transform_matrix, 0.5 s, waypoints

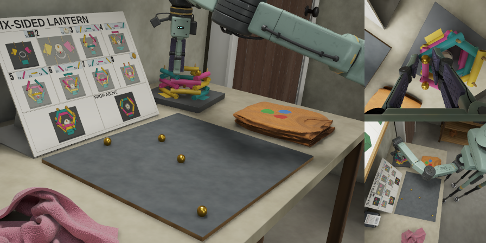R 781 -154 116, 0 0 -100, 41 -91 0, 26. Base. Camera 312 1091 415, 31 -89 -33, -93 -36 8
matrix: 0.914 0.406 0.000 0.781 0.406 -0.914 0.001 -0.154 0.001 -0.001 -1.000 0.116; gripper: 0.026
base: 0.000 0.000 0.000

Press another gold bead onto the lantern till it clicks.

matrix: 0.923 0.385 0.001 0.767 0.385 -0.923 0.000 -0.121 0.001 0.000 -1.000 0.149; gripper: 0.032
